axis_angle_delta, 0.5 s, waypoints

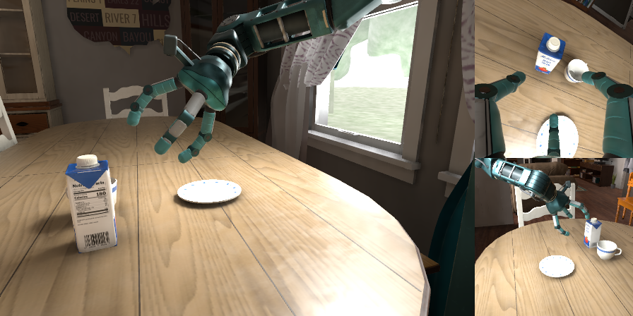R 500 -223 147, 66 1 -75, -4 -100 -4, 103, tips 0 -60 152, 52 30 153, -52 30 153. Camera 532 282 241, -29 -92 -25, -95 31 -1

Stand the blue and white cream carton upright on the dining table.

position: 3.9 1.9 -0.7; rotation: -0.27 -0.36 0.89 8.2; gripper: 10.4; thumb: 0.0 0.0 0.0; index: 0.1 0.0 0.0; middle: -0.1 0.0 0.0
